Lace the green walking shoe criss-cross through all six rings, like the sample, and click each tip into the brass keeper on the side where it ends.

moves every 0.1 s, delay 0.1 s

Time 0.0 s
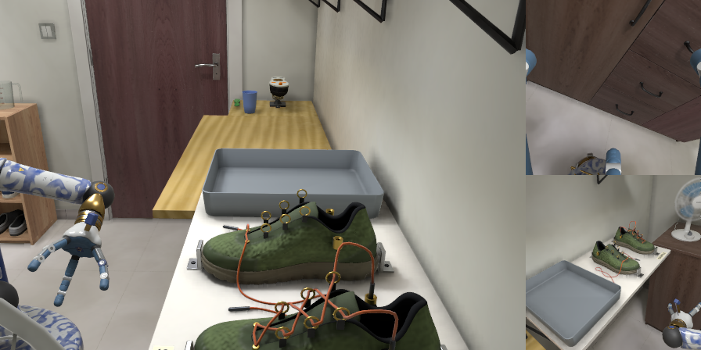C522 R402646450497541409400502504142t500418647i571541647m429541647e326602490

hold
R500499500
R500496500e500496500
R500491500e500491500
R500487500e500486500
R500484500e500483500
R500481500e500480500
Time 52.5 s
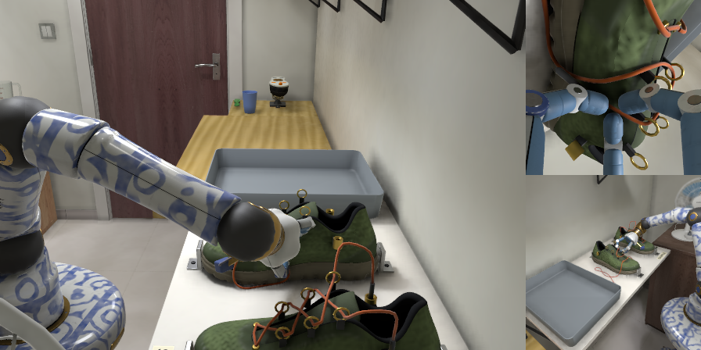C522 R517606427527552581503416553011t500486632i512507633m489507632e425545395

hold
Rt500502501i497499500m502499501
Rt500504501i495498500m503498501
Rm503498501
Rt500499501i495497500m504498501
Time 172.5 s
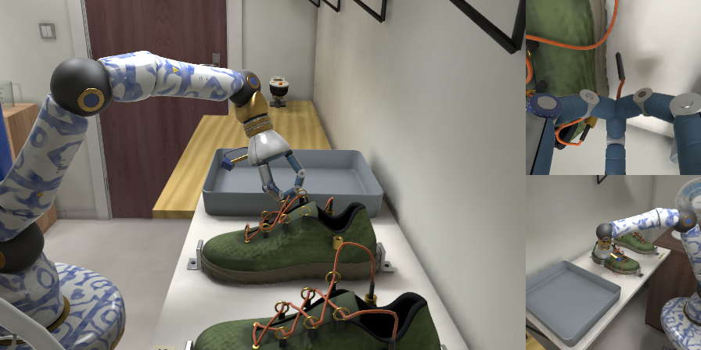C522 R519602464536589471550508586000t500496632i506505631m495506632e431538433

R502500505511492503500
R501500502507495502500
hold
hold
hold
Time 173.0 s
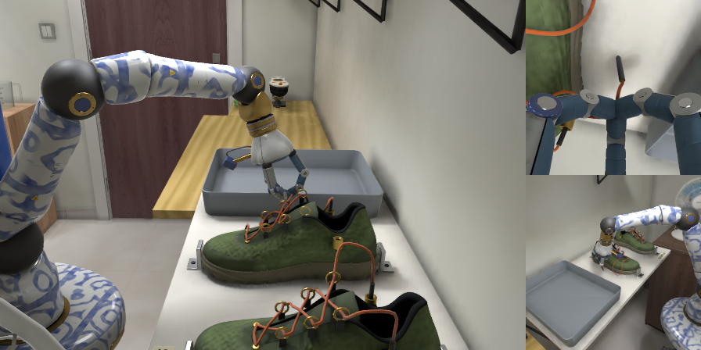C522 R520602466535593487541498591000t500496632i506505631m495506632e431537430

hold
hold
R493500501501504501500
R484499502502507501500
R474498503503509502500
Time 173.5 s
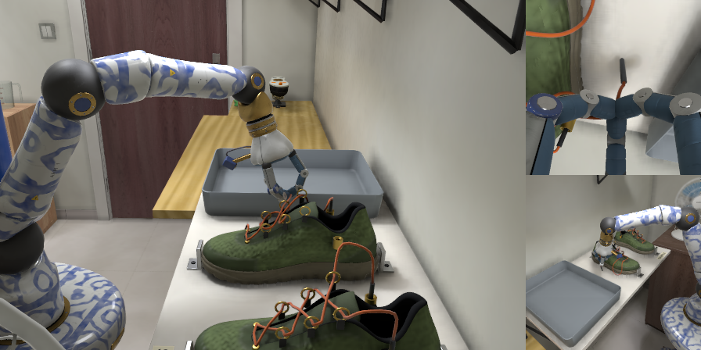C522 R518603467534593486545497589000t500496632i506505631m496506632e428536430

R466498503504511503500
R463499504504511503500
R463499504504511503500
R463500504504511503500
R463502504504510503500
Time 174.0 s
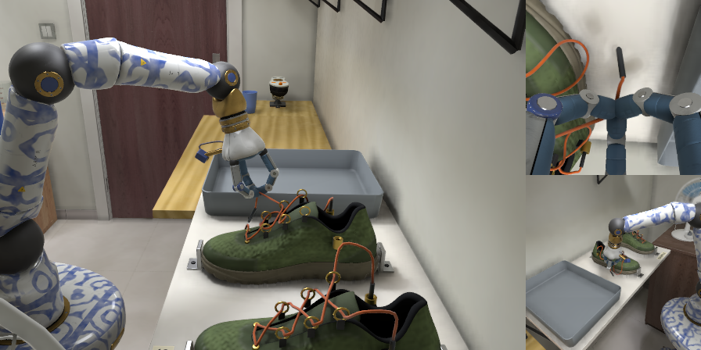C522 R500602468527595487562493578000t500496632i506504631m496506632e413530433

R463504503504510503500
R465505503504511503500
R471508501504511503500
R478511500504511503500
R488512499504510503500
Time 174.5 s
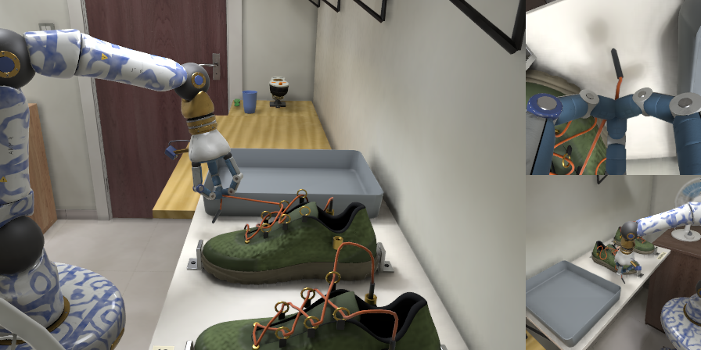C522 R481606470521597490578490562000t500496632i506504631m496506632e398527438

R497510498503508503500
R504510497502504502500
R508510496
R511512494
R514514493
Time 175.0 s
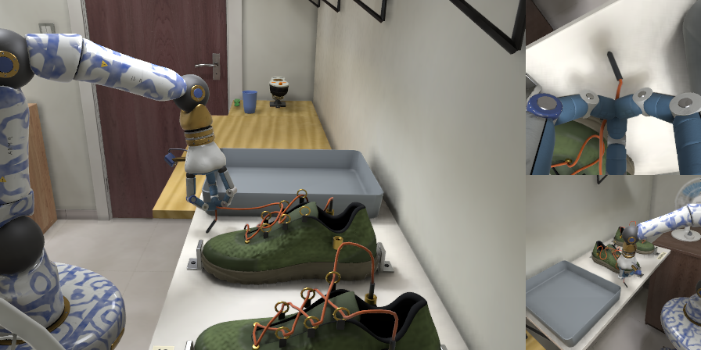C522 R482612468517598491582491556000t500496632i506505631m496506632e403527436

R516515492
R517515492
R516515492
R515514492
R512511493
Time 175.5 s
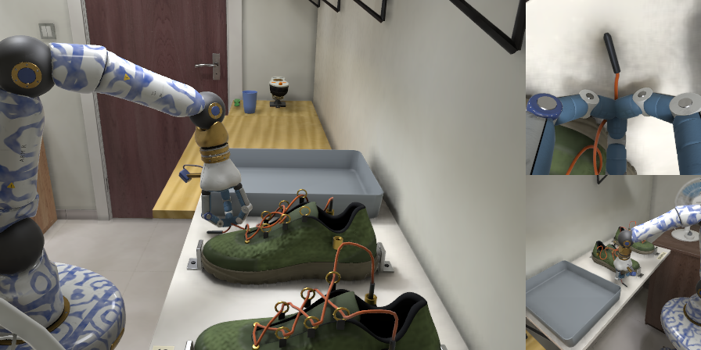C522 R491620464517598491582491556000t500496632i506505631m496506632e414530431

R509507496e511504493
R505503498
R502501499
hold
hold
